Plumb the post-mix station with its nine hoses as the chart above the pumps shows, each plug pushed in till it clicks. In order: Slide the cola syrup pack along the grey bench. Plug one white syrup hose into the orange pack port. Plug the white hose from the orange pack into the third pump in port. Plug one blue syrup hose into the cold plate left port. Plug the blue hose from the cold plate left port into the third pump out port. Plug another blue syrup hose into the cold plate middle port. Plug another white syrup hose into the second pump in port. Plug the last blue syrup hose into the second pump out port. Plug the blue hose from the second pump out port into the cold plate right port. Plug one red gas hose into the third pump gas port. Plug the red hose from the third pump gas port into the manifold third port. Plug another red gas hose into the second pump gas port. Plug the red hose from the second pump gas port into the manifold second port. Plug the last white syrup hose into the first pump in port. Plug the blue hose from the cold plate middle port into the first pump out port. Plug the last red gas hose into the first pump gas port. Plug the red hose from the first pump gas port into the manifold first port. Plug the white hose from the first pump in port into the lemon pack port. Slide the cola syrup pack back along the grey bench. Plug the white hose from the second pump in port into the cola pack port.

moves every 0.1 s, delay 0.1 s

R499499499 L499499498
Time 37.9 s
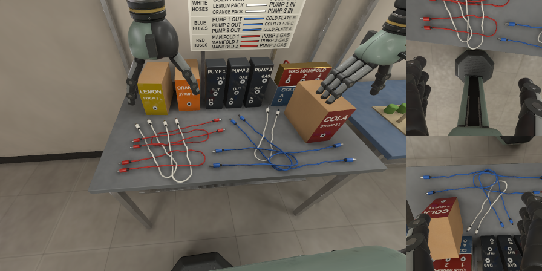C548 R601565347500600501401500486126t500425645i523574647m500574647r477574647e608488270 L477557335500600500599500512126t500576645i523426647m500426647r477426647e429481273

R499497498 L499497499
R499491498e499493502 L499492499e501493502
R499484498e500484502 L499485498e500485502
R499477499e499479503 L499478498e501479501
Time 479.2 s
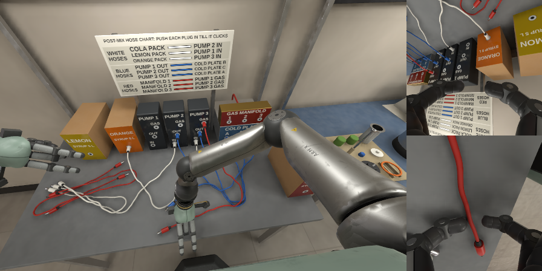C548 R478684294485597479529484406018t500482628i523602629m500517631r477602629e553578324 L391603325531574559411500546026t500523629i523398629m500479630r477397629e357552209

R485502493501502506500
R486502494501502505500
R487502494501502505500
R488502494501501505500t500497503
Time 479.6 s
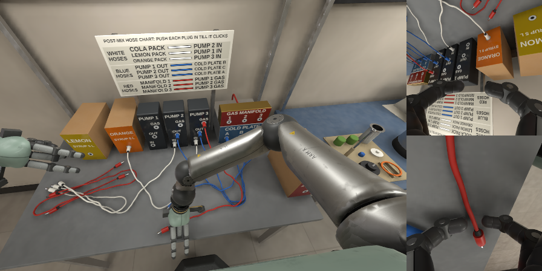C548 R472684292477596482527488404018t500482628i523602629m500517631r477602629e552581323 L391603325531574559411500546026t500523629i523398629m500479630r477397629e357552209

R488502494501501504500
R488501494501501504500t500497504
R493501496501501503500
hold
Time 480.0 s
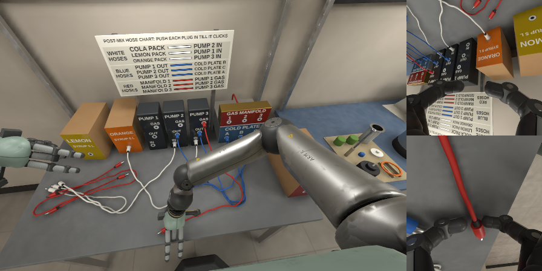C548 R467684290471594484526492404018t500482628i523602629m500517631r477602629e551583322 L391603325531574559411501546026t500523629i523398629m500479630r477397629e357552209

hold
R500501498t500500502m500498500
R499501498t500504501m500495500
R498501498t500504500m500495500
R498501498t500504500m500495500
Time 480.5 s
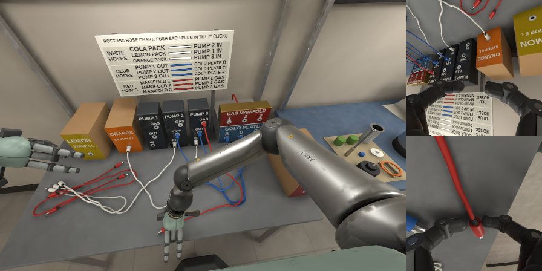C548 R466684290471594485525492403016t500483629i523602629m500516631r477602629e551584322 L391603325531574559411500546026t500523629i523398629m500479630r477397629e357552209

R498501498t500502499i500499501m500494497r500500501
Rt500509494i500496503m500482488r500496503
R500500498t500516489i500494505m500472478r500494505
R500500498t500519486i500494505m500469475r500491507
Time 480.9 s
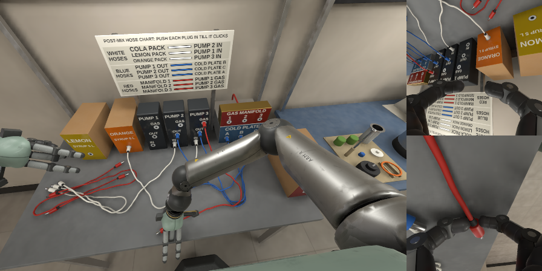C548 R465684290471594485525492404010t500486628i523601630m500513630r477603629e550584321 L391603325531574559411501546026t500523629i523398629m500479630r477397629e357552209

Rt500518488i500494505m500471478r500494505
Rt500515490i500494505m500476483r500495504
Rt500509497i500493505m500488496r500495503
Rt500506499i500493504m500492497r500496502
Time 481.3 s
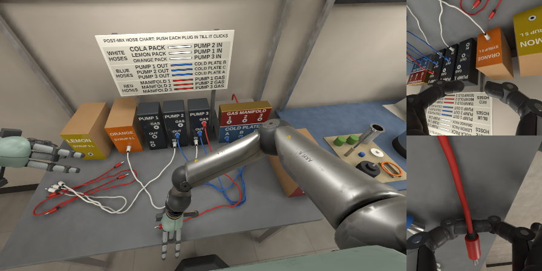C548 R465685290471594484525492404000t500492624i523594636m500502624r477590639e550584321 L391603325531574559411501546026t500523629i523398629m500479630r477397629e357552209

Rt500505499i500493504m500492497r500499500
Rt500499503i500513490m500502504r500518486
Rt500503502m500501504
hold
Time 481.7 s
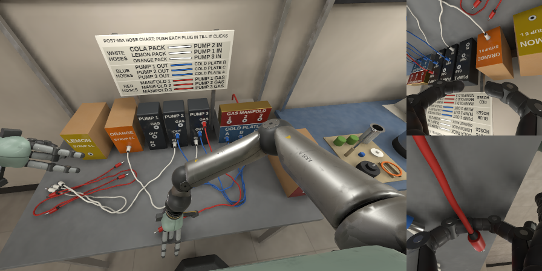C548 R465685290471594484525492404000t500490627i523589639m500503628r477585643e550584321 L391603325531574559411501546026t500523629i523398629m500479630r477397629e357552209

Rt500505497i500503497m500493496r500509493
Rt500508494i500498502m500486491r500504497
Rt500504496i500498502m500492494r500504496
Rt500496499i500501500m500504499
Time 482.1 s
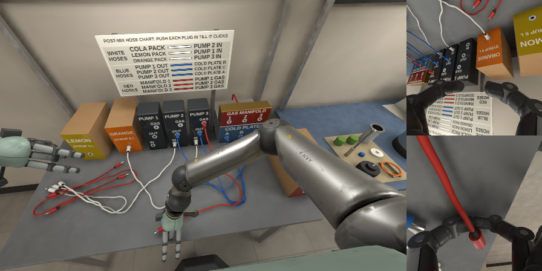C548 R465684290471594484525492404000t500492628i523601630m500504629r477599632e550584321 L391603325531574559411501546026t500523629i523398629m500479630r477397629e357552209

Rt500491501i500502498m500512501r500503497
Rt500491502m500512502
Rt500492502i500502498
Rt500494501i500502498
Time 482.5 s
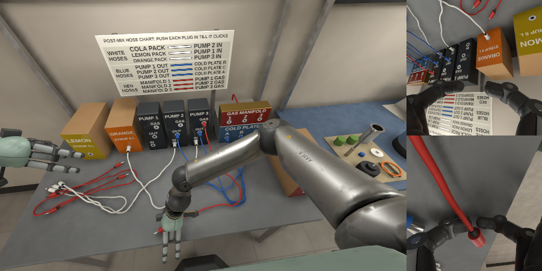C548 R465684290471594484525492404009t500486628i523600631m500512630r477602629e550584321 L391603325531574559411501546026t500523629i523398629m500479630r477397629e357552209

Rt500494501
Ri500504496
Ri500504496
Rt500497502
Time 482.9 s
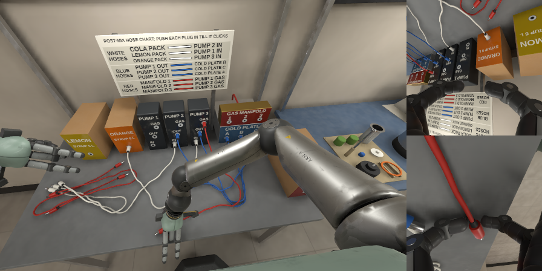C548 R465684290471594484525492404017t500482628i523599632m500516631r477603629e550584321 L391603325531574559411501546026t500523629i523398629m500479630r477397629e357552209

Ri500503498
hold
Rt500498502i500503497
hold
Ri500501499
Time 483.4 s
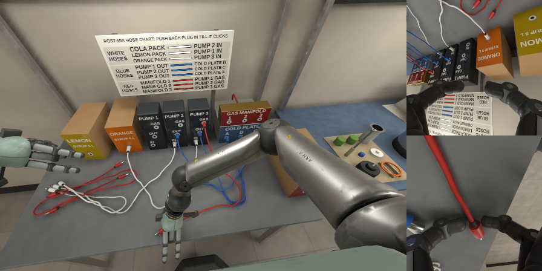C548 R465684290471594485525492404018t500481628i523602630m500516631r477603629e550584322 L391603325531574559411500546026t500523629i523398629m500479630r477397629e357552209

Rt500499503
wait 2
R501501499500497500500m500501500
R500502499499495500500t500498502
R500502500499494500500
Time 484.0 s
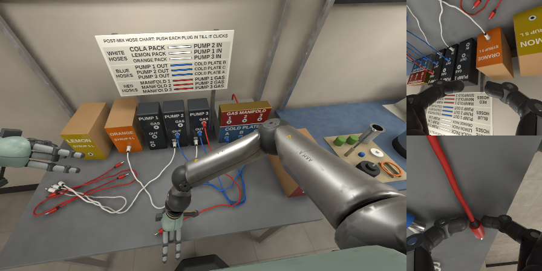C548 R465684290471594484527492404017t500482629i523603629m500516631r477603629e550584322 L391603325531574559411500546026t500523629i523398629m500479630r477397629e357552209

R500502499500494500500
R499502499500494500500t500497502
R499502499499495500500
R500502499499495500500
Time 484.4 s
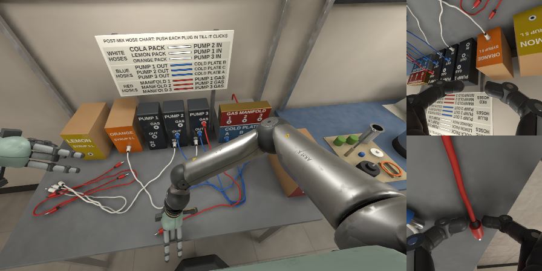C548 R465684290472594482535492407017t500482629i523603629m500517631r477603629e548583322 L391603325531574559411500546026t500523629i523398629m500479630r477397629e357552209

R500502499500495500500t500496503
R500502499500495500500
R500502499499496500500
R500502499499496500500t500495503
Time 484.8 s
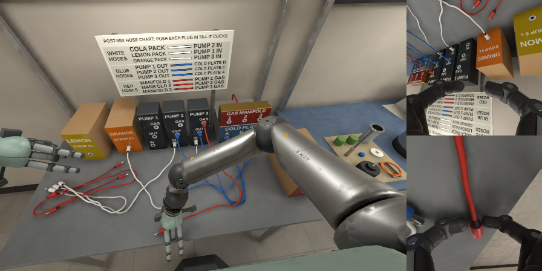C548 R464684290474594480541492409017t500483628i523603629m500517631r477603629e547582322 L391603325531574559411500546026t500523629i523398629m500479630r477397629e357552209

R500502499500496500500
R500502499500497500500
Rt500495503
hold
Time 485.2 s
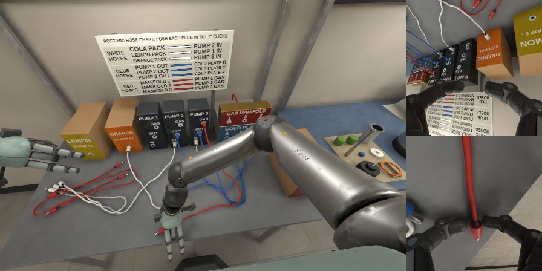C548 R464684290475594479546492411018t500482628i523603629m500517631r477603629e546581322 L391603325531574559411500546026t500523629i523398629m500479630r477397629e357552209

hold
R500501499t500501502m500496500
R499501498t500504501m500495500
R498501498m500495500
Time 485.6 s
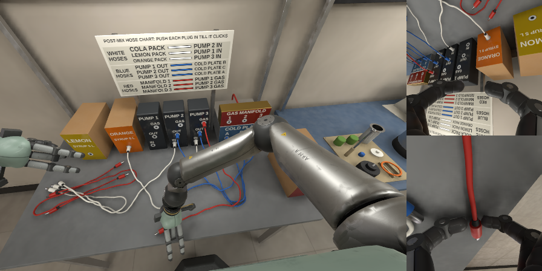C548 R464684290475594479546492411016t500482629i523603629m500516631r477603629e546581322 L391603325531574559411500546026t500523629i523398629m500479630r477397629e357552209

R498501497t500504501m500495500
Rt500502499i500499501m500494497r500499501e495498500
R500501497t500509494i500495504m500482488r500495504
R500501497t500516488i500494505m500473478r500494505
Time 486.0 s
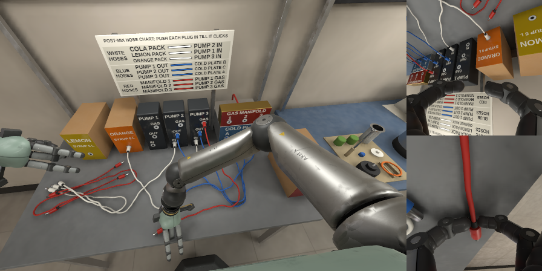C548 R463684290475594479546492412007t500486628i523602629m500511630r477602629e545581322 L391603325531574559411501546026t500523629i523398629m500479630r477397629e357552209

Rt500518487i500494505m500473478r500494505
Rt500514492i500494505m500478485r500494505
Rt500511495i500494505m500483490r500494505
Rt500508497i500493505m500487493r500493505
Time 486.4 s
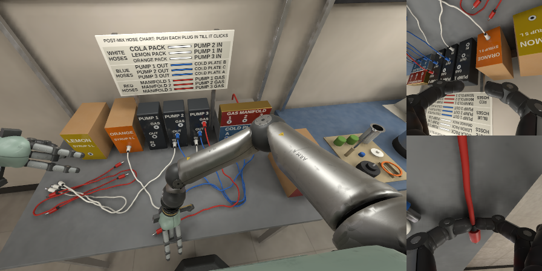C548 R463685289475594478546492412002t500488627i523595635m500508628r477595635e544581322 L391602325531574559411501546026t500523629i523398629m500479630r477397629e357552209

Ri500493504m500486492r500493504
Rt500509496i500493504r500493504
Ri500493504m500485491r500493504
Rt500511493i500493504m500482488r500493504
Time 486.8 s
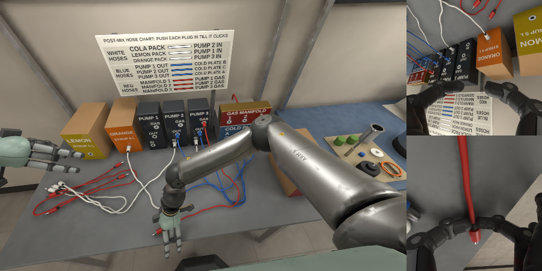C548 R463684289475594478546492412003t500488628i523587640m500508630r477587641e544580322 L391602325531574559411500546026t500523629i523398629m500479630r477397629e357552209

Rt500510494i500493504m500483489r500493504
hold
Rm500483490
Rt500509495m500485491
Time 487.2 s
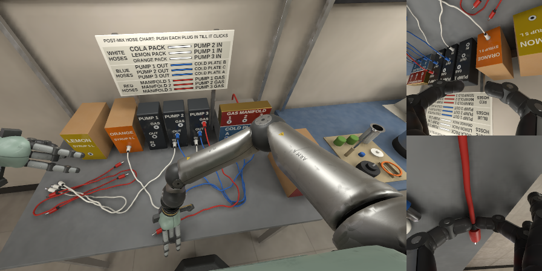C548 R463684289475594478546492412003t500488628i523580645m500508629r477580645e544580322 L391602325531574559411501546026t500523629i523398629m500479630r477397629e357552209

hold
hold
hold
hold
R501488499
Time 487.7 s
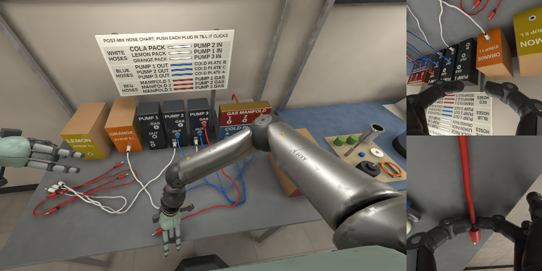C548 R463684289475594478546492412003t500488628i523579645m500508630r477579645e544580322 L391602325531574559411501546026t500523629i523398629m500479630r477397629e357552209

R502476500
R505463502500502499500
R510454503499503498500
R517450506498505497500t500511494m500483489
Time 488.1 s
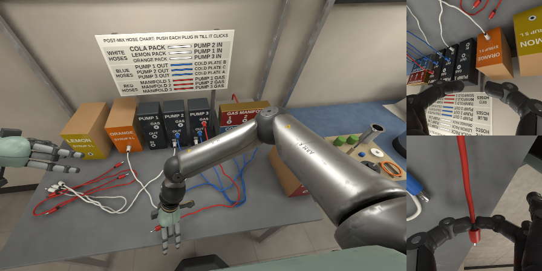C548 R464673290475595479544492411003t500488628i523579645m500508630r477579645e546575324 L391603325531574559411501546026t500523629i523398629m500479630r477397629e357552209

R525451510498508496500t500513492m500480486
R534457514497511495500t500514491m500477483e530469506
R539462516496513494500t500516489m500474480
R541466517495513493500t500518488m500472478
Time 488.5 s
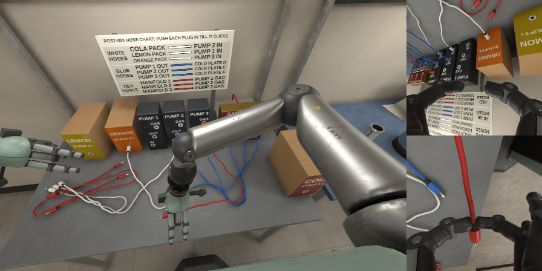C548 R476653295478595478531486406003t500488628i523579645m500508630r477579645e557562327 L391603325531574559411501546026t500523629i523398629m500479630r477397629e357552209

R542466518495513493500t500519486m500470474
R541466517495513494500
R542466517495514494500t500519486
R544469517495514494500m500470475
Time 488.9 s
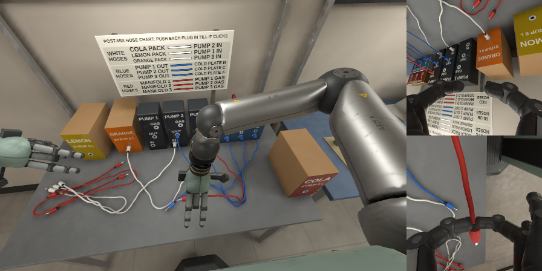C548 R493638302482595475510477403002t500489627i523579645m500508629r477579645e575552326 L391603325531574559411501546026t500523629i523398629m500479630r477397629e357552209

R546472519495514495500e544481486
R546478523496515497500e545486482
R546483528498517498500e543482478
R545489531501518498500e539482477
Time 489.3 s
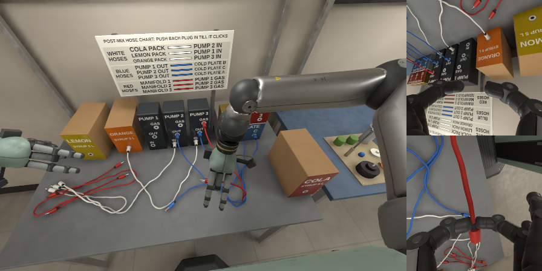C548 R513627312481595474487471405002t500489627i523579645m500508630r477579645e595544320 L391603325531574559411501546026t500523629i523398629m500479630r477397629e357552209

R544491533503518499500t500517489i500499500m500473479r500499500e537490476
R543493531504518499500t500513492i500498501m500477485r500498501e535498476
R544495530505519499500t500510494i500497501m500482489r500497501e532502475
R544495527505519499500t500509495m500484490e528503475
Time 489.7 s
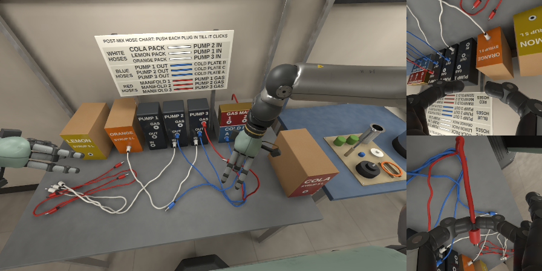C548 R531624326476596484461475411002t500489628i523578645m500508630r477578645e612540309 L391603325531574559411501546026t500523629i523398629m500479630r477397629e356552209

R544495525505519498500i500499500r500499500e525502476
R543496524506518498500t500510494e523501476
R542496525506518498500
R539498531505519497500
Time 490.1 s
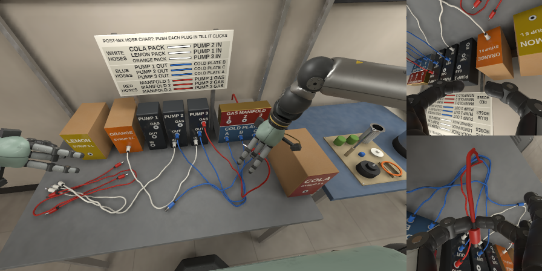C548 R550622338476597498438483424003t500488629i523576646m500508631r477576646e624541297 L390602325531574559411501546026t500523629i523398629m500479630r477397629e356552209

R533499538505519497500t500511493i500501499m500482488r500501499
R524502544504517497500
R518506550504517496500r500501500
R513511551504517496500
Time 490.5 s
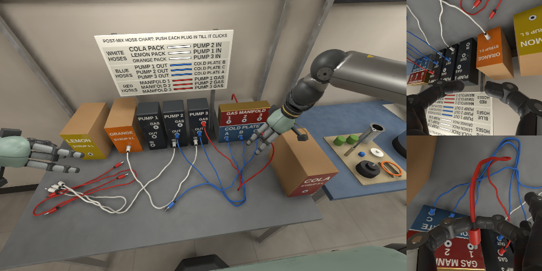C548 R563622356480598509419489443003t500488629i523577645m500508631r477577645e626542295 L390602325531574559411500546026t500523629i523398629m500479630r477397629e356552209

R512515550505518496500t500513492m500479485e478500523
R513521541505518496500t500515490m500476482
R514527532505518497500t500517488m500474479
R515535523505518498500t500519486m500471476
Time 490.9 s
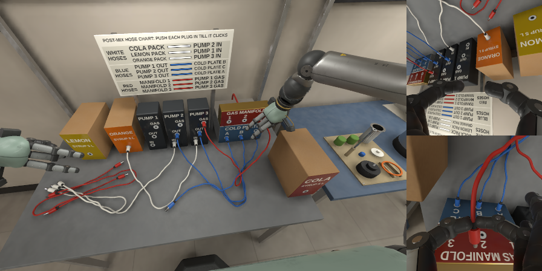C548 R569630376490598519406496466002t500489628i523577645m500508630r477577646e618542303 L391602325531574559411501546026t500523629i523398629m500479630r477397629e356552208

R514538517504516498500t500520485m500469473
R510532515503511498500
R504521514502506499500
R500510509
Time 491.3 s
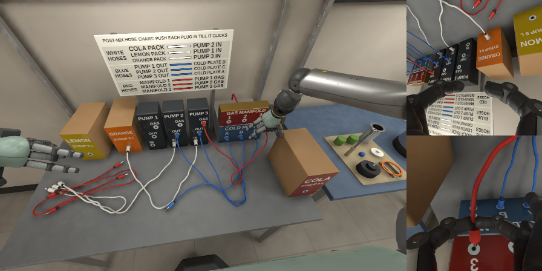C548 R574644385497597524401500486002t500489628i523577645m500508630r477577646e614549307 L390602325531574559411500546026t500523629i523398629m500479630r477397629e356552208

R500503502501501500500t500519486m500471475
Rt500516489i500497502m500475481r500498501
Rt500513492i500495502m500479486r500496501
Rt500510495i500496502m500483490r500497501
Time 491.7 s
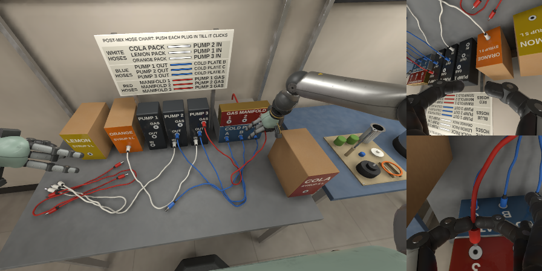C548 R574646386497597525401500488002t500489628i523576646m500508630r477577646e613551309 L391602325531574559411500546026t500523629i523398629m500479630r477397629e356552208

Rt500510494i500499500r500499500
R500499501499499500500i500502499m500483489r500502499
R501497503497499499500
R501496505496499499500i500503499r500502499
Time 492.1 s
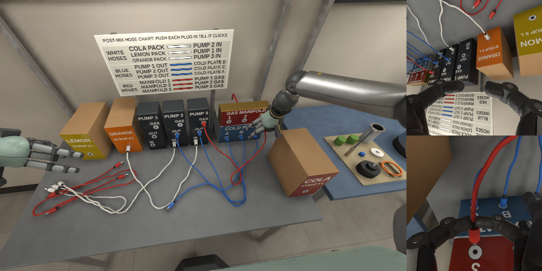C548 R574646387497597524401500487003t500488629i523574646m500508631r477575646e612551309 L390602325531574559411500546026t500523629i523398629m500479630r477397629e356552209

R501495505495499499500
R501496506495499500500
R501496506496499500500
R500497506
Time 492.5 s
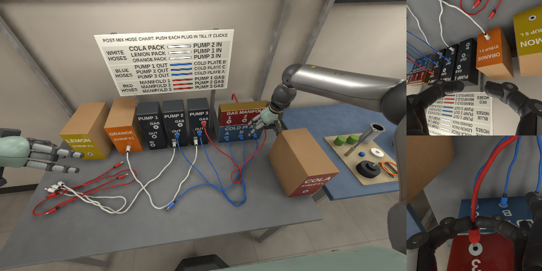C548 R575645390497598517401500486003t500488629i523577645m500508631r477576645e606550313 L391602325531574559411500546026t500523629i523398629m500479630r477397629e356552208

R500498505
R500499504502501500500
R500499505
R500499504502501500500
